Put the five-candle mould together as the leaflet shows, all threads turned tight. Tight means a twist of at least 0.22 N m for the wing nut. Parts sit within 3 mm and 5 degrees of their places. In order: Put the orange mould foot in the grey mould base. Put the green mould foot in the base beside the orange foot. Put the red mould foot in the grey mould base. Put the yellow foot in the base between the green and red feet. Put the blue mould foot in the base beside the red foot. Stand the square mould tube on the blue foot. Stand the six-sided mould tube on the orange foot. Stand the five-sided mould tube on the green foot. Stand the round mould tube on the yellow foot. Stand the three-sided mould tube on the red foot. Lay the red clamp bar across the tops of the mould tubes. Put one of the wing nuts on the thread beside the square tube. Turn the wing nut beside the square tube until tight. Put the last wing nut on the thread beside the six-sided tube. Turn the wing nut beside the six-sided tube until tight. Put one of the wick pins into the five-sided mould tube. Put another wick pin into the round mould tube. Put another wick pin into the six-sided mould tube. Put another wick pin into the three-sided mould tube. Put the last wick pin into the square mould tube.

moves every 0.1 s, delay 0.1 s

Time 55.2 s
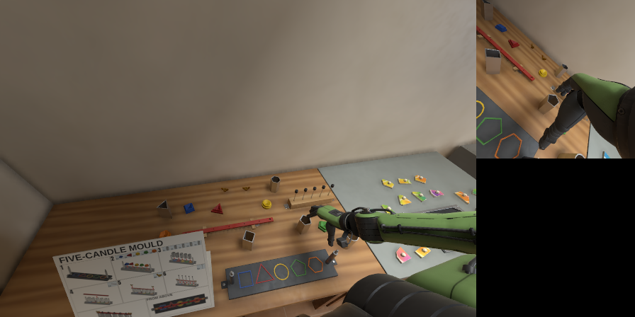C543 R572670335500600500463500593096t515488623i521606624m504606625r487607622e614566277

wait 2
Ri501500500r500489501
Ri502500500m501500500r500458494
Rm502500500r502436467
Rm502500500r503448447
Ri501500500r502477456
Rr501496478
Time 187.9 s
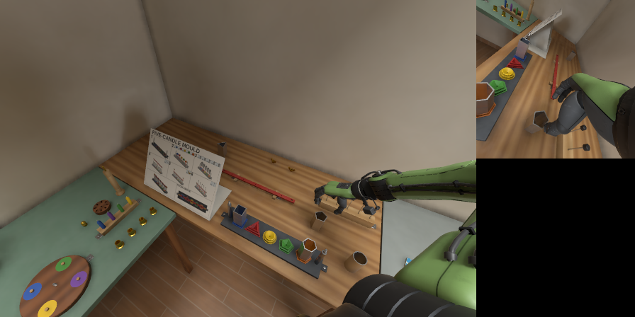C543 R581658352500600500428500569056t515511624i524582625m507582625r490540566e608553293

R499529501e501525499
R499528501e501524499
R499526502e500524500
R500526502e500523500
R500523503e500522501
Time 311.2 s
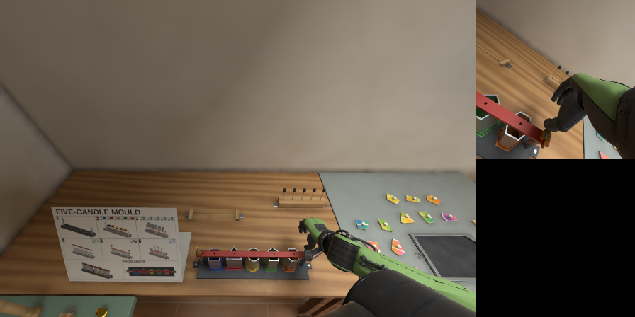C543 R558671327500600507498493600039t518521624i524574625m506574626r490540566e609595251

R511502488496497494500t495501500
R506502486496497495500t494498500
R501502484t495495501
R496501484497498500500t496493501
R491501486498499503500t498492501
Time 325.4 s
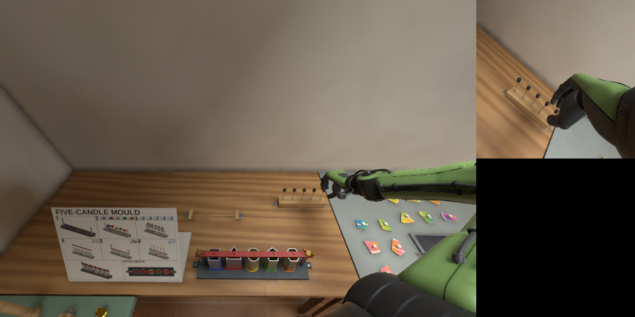C543 R585652368498600508484492598024t515527624i523567626m506567625r490540566e607551294

R506481521497496503500
R504479522497497502500
R500479523497498500500
R497480524498499498500
R494483523498500497500
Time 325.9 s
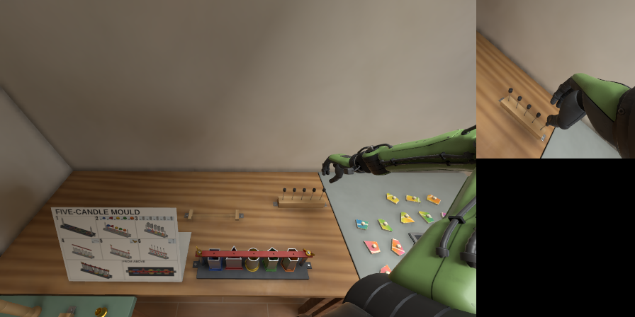C543 R586641380496600502479497598024t515527624i523567626m506567625r490540566e599543304

R493487520498501497500
R493494514498501496500
R495500508499501496500
hold
R499501500
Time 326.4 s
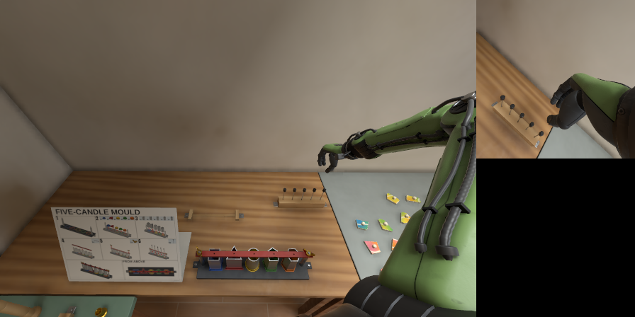C543 R584639386501600500480500598024t515527624i523567626m506567625r490540566e591539311

R500500499
hold
hold
hold
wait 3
R500500499500501501500
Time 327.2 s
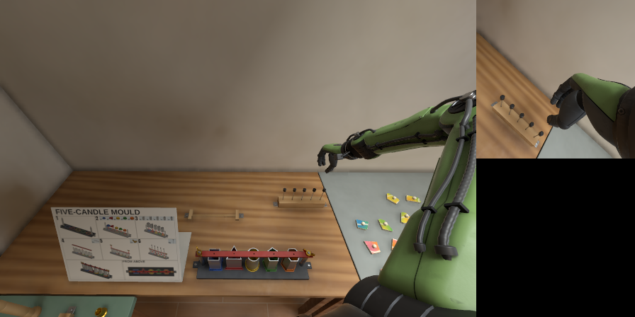C543 R584639385500600500480500598024t515527624i523567626m506567625r490540566e591539311

R500501498
R500501498
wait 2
R500500500
hold
R500502500
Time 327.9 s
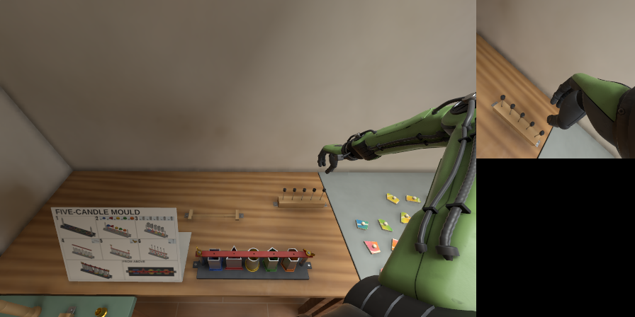C543 R584640385500600500481500598024t515527624i523567626m506567625r490540566e592539311

R500506500e500506500
R500513500e500513500
R500520500e500519500
R500526500e498523502
R500530500e496524504
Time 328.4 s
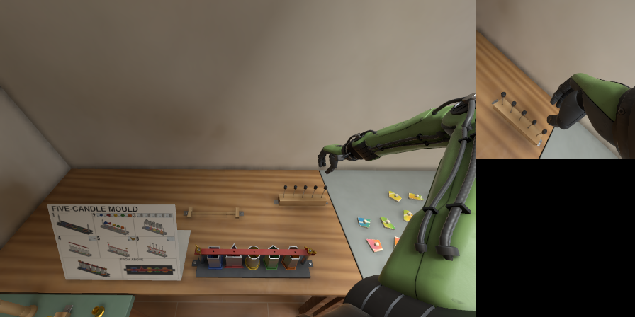C543 R584640385500600500481500598024t515527624i523567626m506567625r490540566e592539311

R499529501e496524503
R499526501e499523501
R500525501e500523500
R500525501e500523500
R500526501e499523501
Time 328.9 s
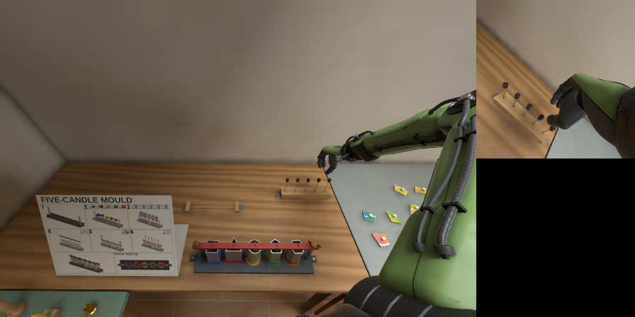C543 R584641385501600499482501598024t515527624i523567626m506567625r490540566e591538312

R500525501e500523500
R500525501e500523500
R500524501e500523500
R500522501e501523499
R500517501e503521497
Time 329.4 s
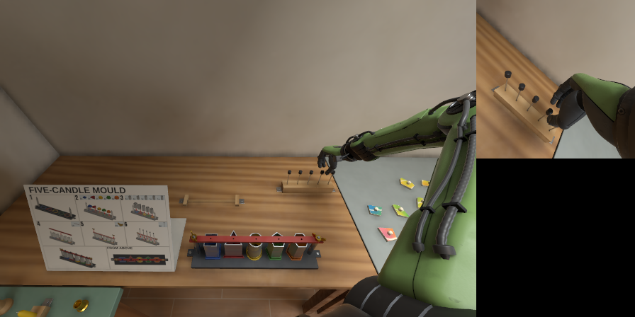C543 R584640385500600499481501598024t515527624i523567626m506567625r490540566e591538312

R500510501e502513498
Re501504499
hold
hold
hold
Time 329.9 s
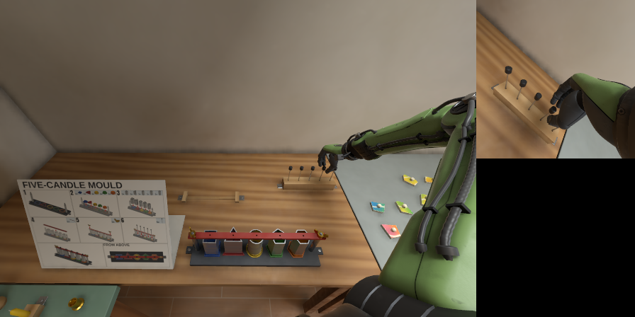C543 R584640385500600500481500598024t515527624i523567626m506567625r490540566e592539311

hold
Rt500506500i500493499m500495500
hold
Ri500494500m500495500
Rt500505500i500496500m500495500
Rt500504500i500496500m500495500
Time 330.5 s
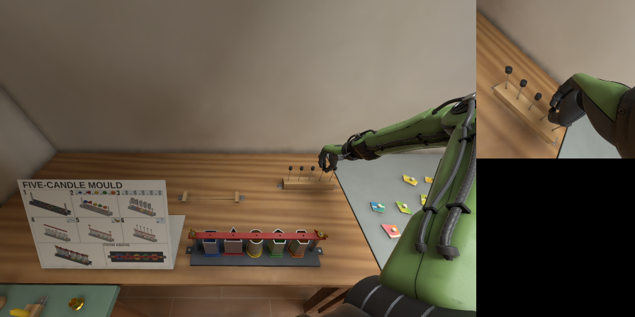C543 R584640385500600500481500598012t515533625i523559626m506561625r490540566e592539311

Rt500502500i500498500m500498500
Rt500505498i500497499m500499499r500500499
Rt501510496i499495498m500498498r500500497
Rt502514495i499493497m500496497
Ri498492497m500496498r500500497
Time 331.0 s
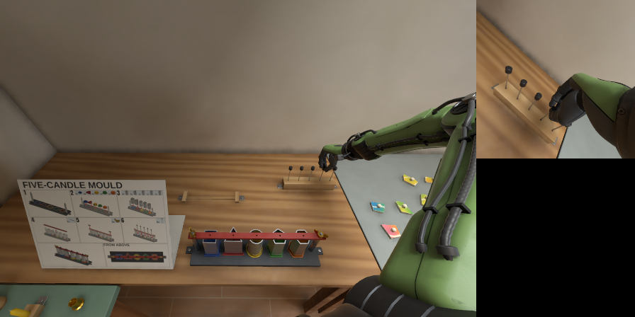C543 R584640385500600500481500598006t514537623i524558625m506557624r490540564e592539311

Rt502510497r500500497
Rt502508498r500500497
Rr500500497
Rt503509497m500498499r500500497
hold
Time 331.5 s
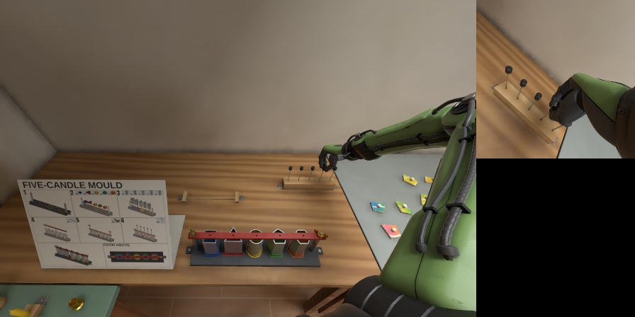C543 R584640385500600500481500598006t515537624i524558625m506557624r490540559e592539311

Ri499493498r500497499
hold
hold
hold
hold
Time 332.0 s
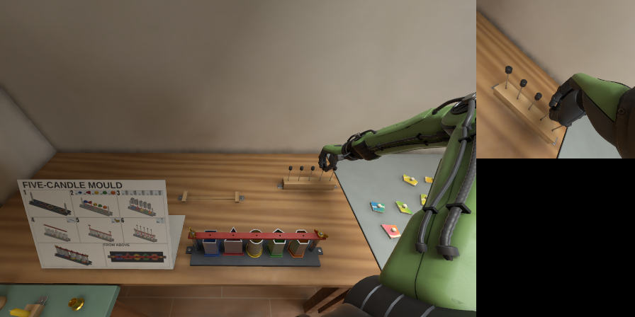C543 R584640385500600500481500598005t515537624i524558625m506557624r490537559e592539311

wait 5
R500498500
R500494500e500494500
R500487500e500487500
R499481499e500481500
R499475499e501477499
R499471499e503476497
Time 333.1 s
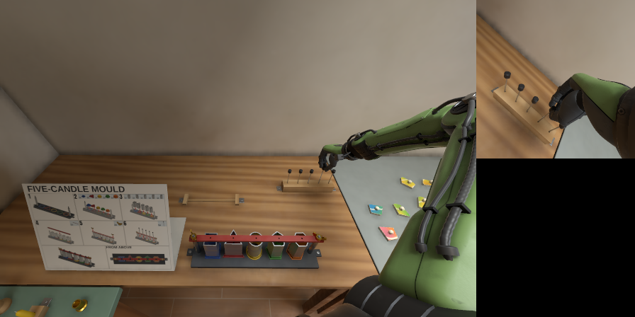C543 R584639385499600500481500598005t515537624i524558625m506557624r490537559e592539311

R500471499e502476498
R500473499e501477499
R500476498e500477500
R500475498e501477500
R500475498e500477500
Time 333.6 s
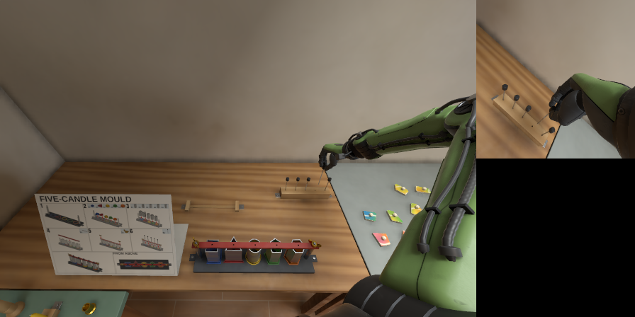C543 R584639385499600500480499598005t515537624i524558626m506557624r490537559e593539310

R500474499e500477500
R499475499e500477500
R499475499e500477500
R499474498e501477499
R500475498e500477500
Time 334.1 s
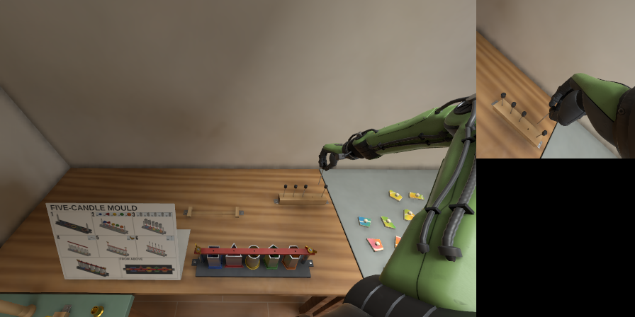C543 R584639385498600501480499598005t515537624i524558626m506557624r490537559e593540310

R500477498e499477501
R500482499e497478503
R499488499e498485502
R499495500
hold
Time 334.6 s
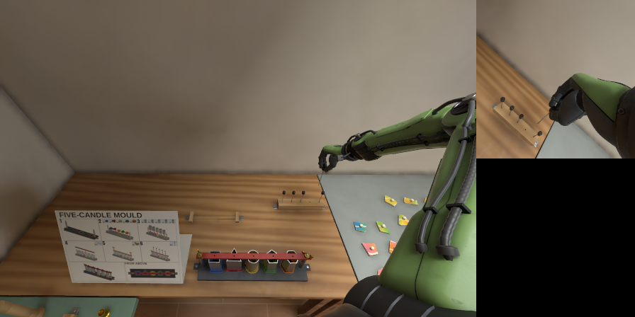C543 R584640385500600500481500598005t515537624i524558626m506557624r490537559e592539311

hold
R500499501
hold
R498500498
R492507489499497500500
R485514479497493499500
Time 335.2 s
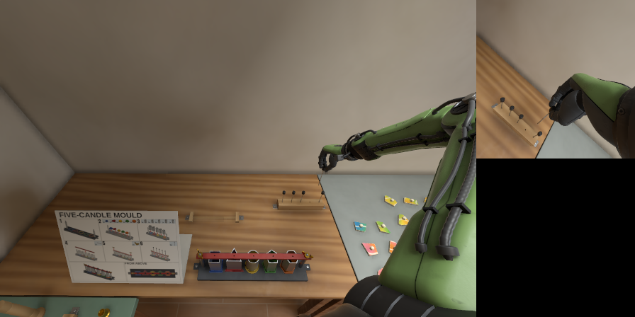C543 R583640384500600500481500598005t515537624i524558626m506557624r490537559e592540310

R477519468496489499500
R471521461496486500500
R467519458497485501500
R466517457497485501500
R465514456497485501500
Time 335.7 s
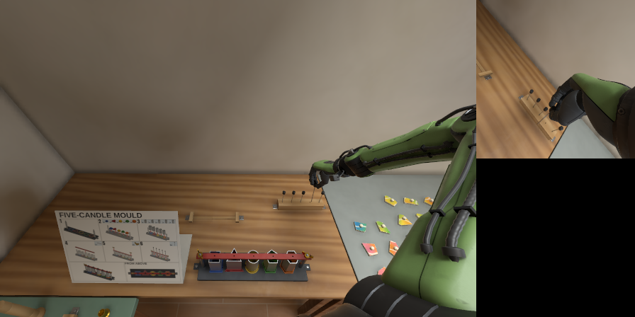C543 R568651364501600494457506590005t515537624i524558626m506557624r490537559e596542307

R465511456498485501500
R464507456499484502500
R463504456499484503500
R463501456500484503500
R463497456500484503500
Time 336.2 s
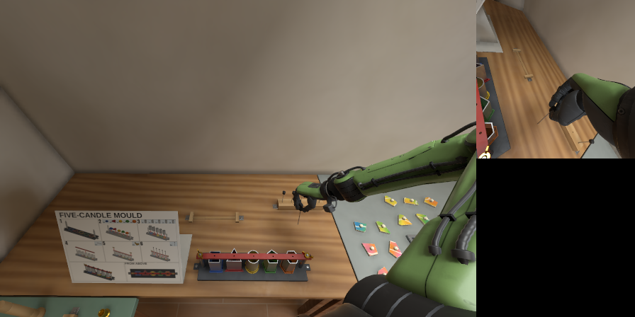C543 R551654343500600492436506577005t515537624i524558626m506557624r490537559e601546303

R464494456501485504500
R465491457501485505500
R468489461502486505500
R473489466502488504500
R479491474502491503500
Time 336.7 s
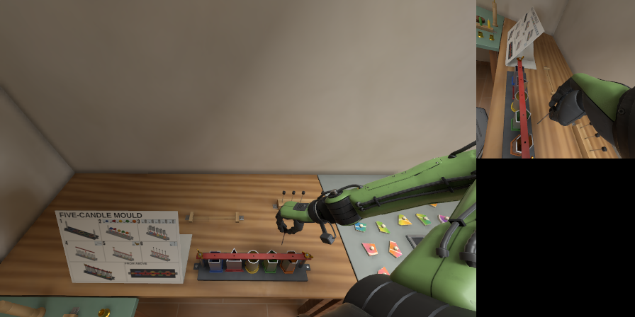C543 R534651322495600494418499557005t515537624i524558626m506557624r490537559e604549298

R486493483501494502500
R493496492
R498498498500499501500
hold
hold
